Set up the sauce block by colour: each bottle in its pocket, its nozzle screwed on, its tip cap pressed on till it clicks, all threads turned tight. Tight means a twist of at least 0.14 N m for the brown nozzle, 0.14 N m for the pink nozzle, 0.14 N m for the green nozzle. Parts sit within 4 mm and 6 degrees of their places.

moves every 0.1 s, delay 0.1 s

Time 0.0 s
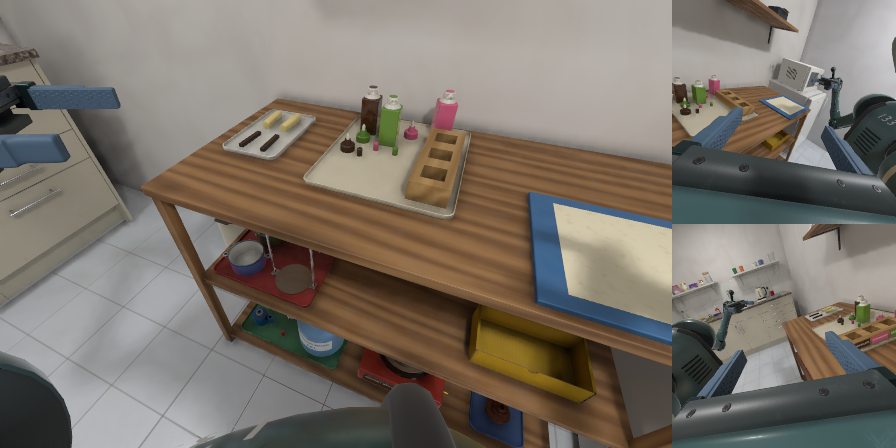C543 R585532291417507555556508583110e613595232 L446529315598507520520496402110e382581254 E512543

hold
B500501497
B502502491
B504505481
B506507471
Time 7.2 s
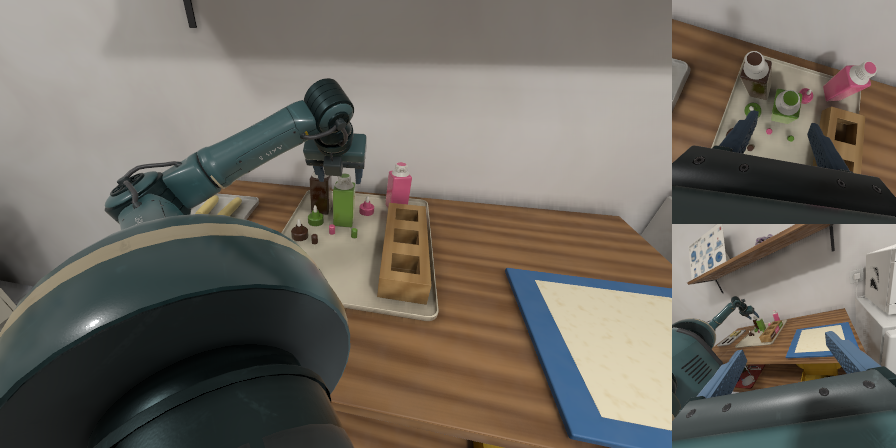C534 R604536205487507599599508512110e578599146 L504571399509581557599500485068e435556341 E561534

L504523517
L505528519
L505530520
L504529519
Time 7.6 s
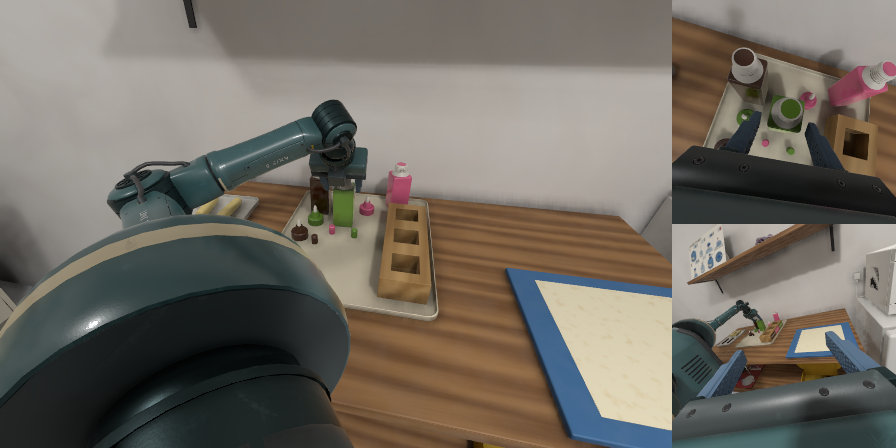C534 R604536205487507599599508512110e578599146 L506581406509582557599500485062e435555342 E561534

L503524515
L502518510
L501509505
hold
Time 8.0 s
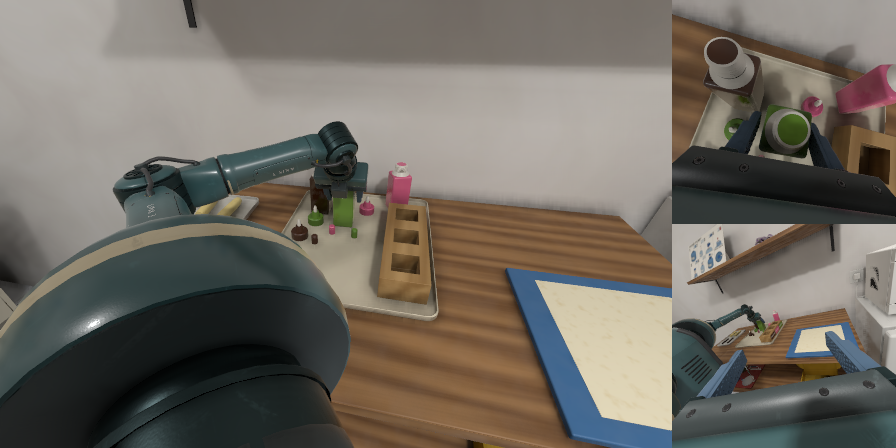C534 R604536205487507599599508512110e578599146 L507591412509581557599500485062e437553343 E561534

hold
L500500499500500500497
hold
L500500500500500500497
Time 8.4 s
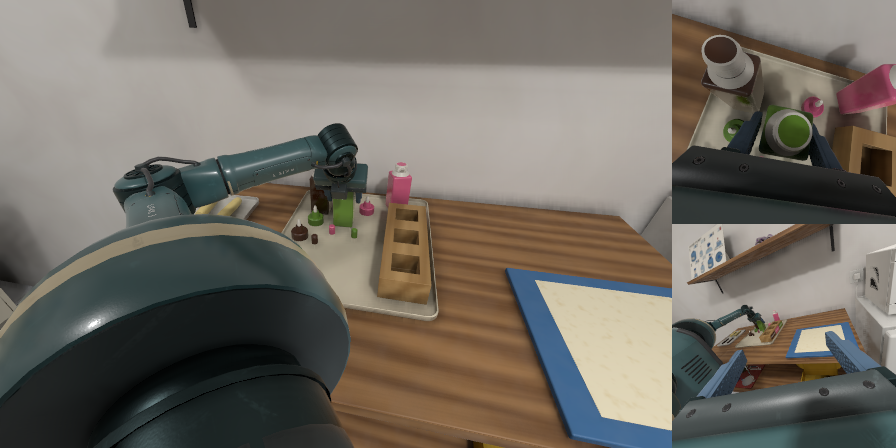C534 R604536205487507599599508512110e578599146 L507591412509581557599500485059e437553343 E561534

hold
L500500500500500500497
hold
L500500500500500500497
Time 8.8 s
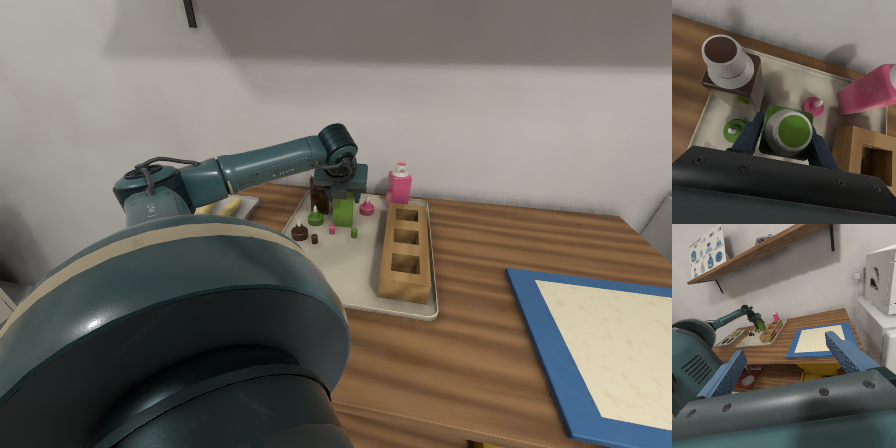C534 R604536205487507599599508512110e578599146 L507591412509581557599500485053e437553343 E561534

hold
L500500500500500500497
hold
L500500500500500500497
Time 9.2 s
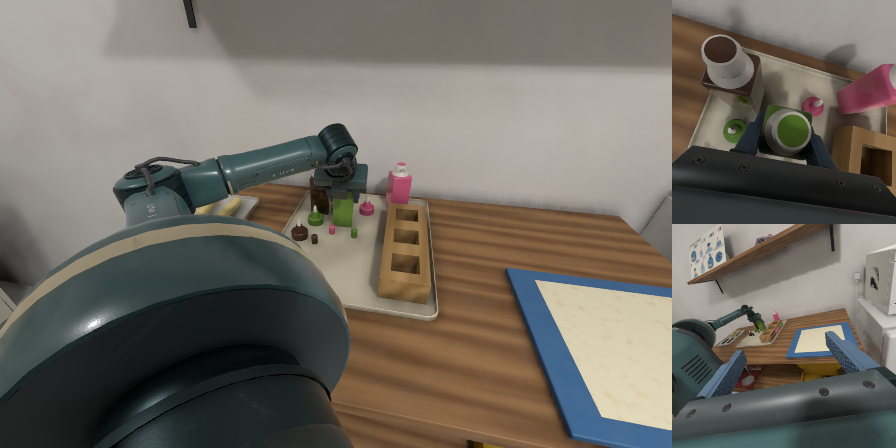C534 R604536205487507599599508512110e578599146 L507591412509581557599500485048e437553343 E561534

hold
L500498500
L501489499
L505478498
L516468491
L526465483500501500500
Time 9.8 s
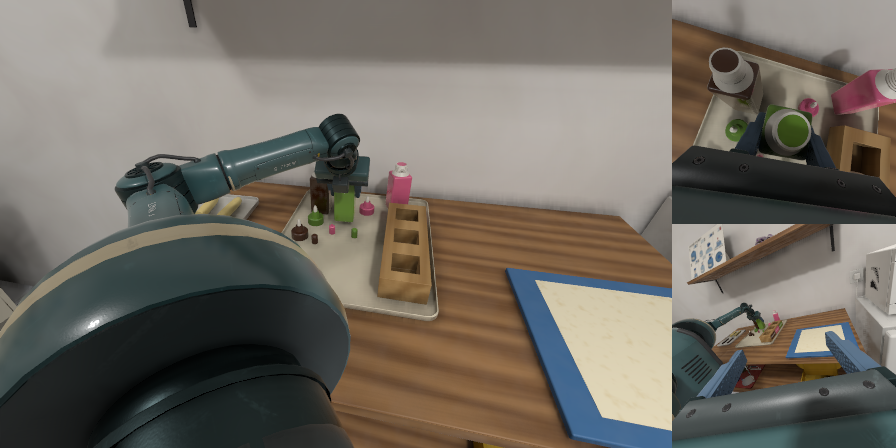C534 R604536205487507599599508512110e578599146 L508585411509581557599500485048e437553344 E561534

L536467477
L541472474500502500500
L543475473500502500500
L542477473500502500500
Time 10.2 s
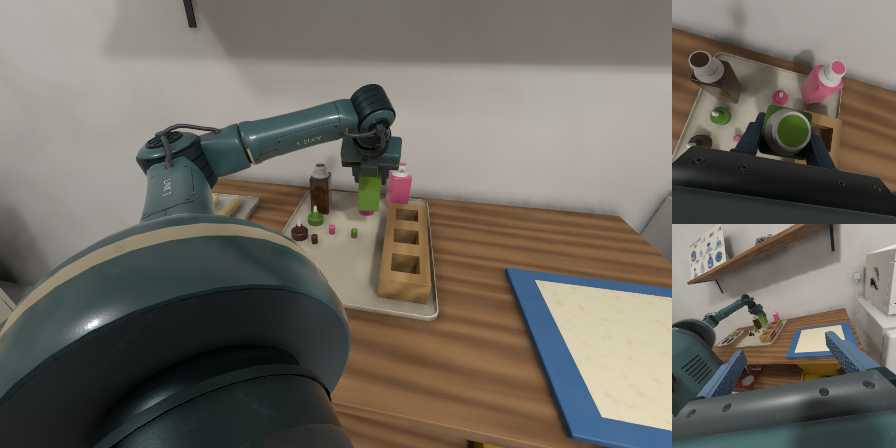C534 R604536205487507599599508512110e578599146 L523573401510582557598500483048e445544349 E561534

L537485476500502500500
L531495480
L518505488
L507510495
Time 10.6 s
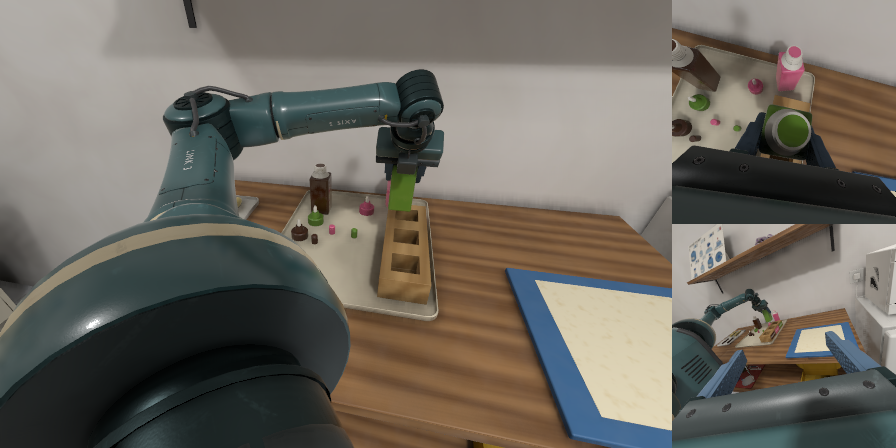C534 R604536205487507599599508512110e578599146 L538568392511582557598500481048e456532352 E561534

L500509500
L500505500
L500501500
hold
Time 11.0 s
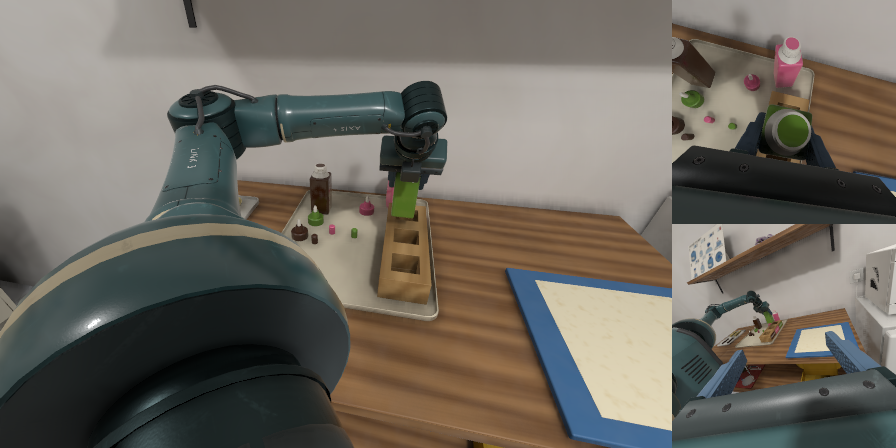C534 R604536205487507599599508512110e578599146 L539571392511582557598500481048e458531352 E561534

hold
L503501506
L507504512501501500500
L510506517
L511507518
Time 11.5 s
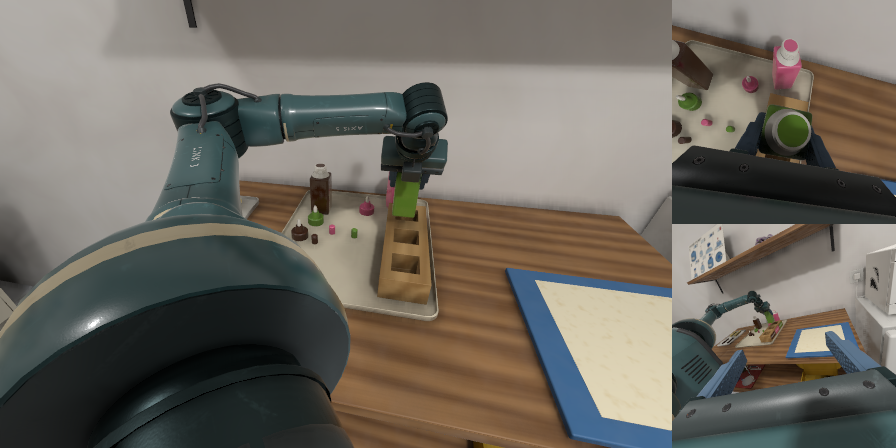C534 R604536205487507599599508512110e578599146 L540572394512581557598500480048e459530353 E561534

L509507514
L507508510500501500500
L503509505
L501511501
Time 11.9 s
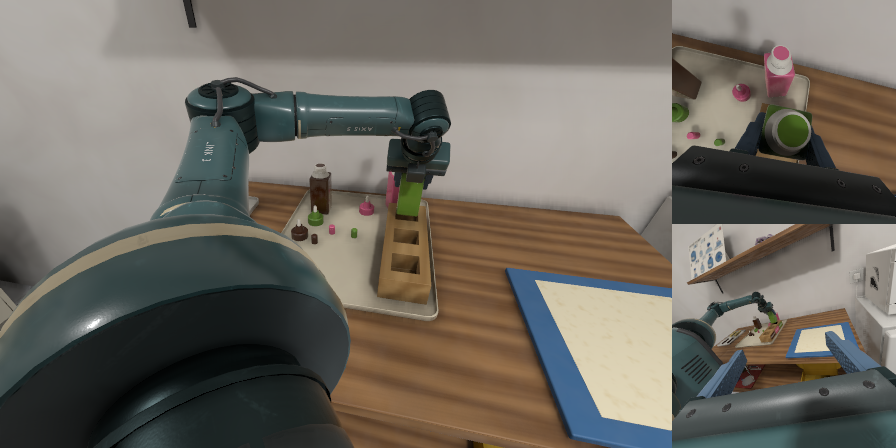C534 R604536205487507599599508512110e578599146 L544576401512581557598500479048e464529354 E561534

L500519499e501500500
L500526499e503497500
L500524500
L500517500
